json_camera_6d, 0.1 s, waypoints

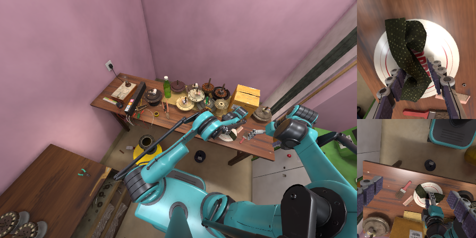R 453 126 655, 0 54 84, -95 -27 17, 116. L 407 97 993, 0 54 84, 38 -78 49, 43. Camera 918, 0 -54 -84
{"right": {"position": [0.453, 0.126, 0.655], "rotation": [-0.322, 0.797, -0.511, -0.947, -0.271, 0.175], "gripper": 0.116}, "left": {"position": [0.407, 0.097, 0.993], "rotation": [-0.924, -0.324, 0.206, 0.384, -0.780, 0.495], "gripper": 0.043}}

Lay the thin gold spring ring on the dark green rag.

{"right": {"position": [0.453, 0.126, 0.655], "rotation": [-0.322, 0.798, -0.510, -0.947, -0.270, 0.175], "gripper": 0.116}, "left": {"position": [0.408, 0.097, 0.992], "rotation": [-0.928, -0.313, 0.203, 0.373, -0.783, 0.497], "gripper": 0.043}}
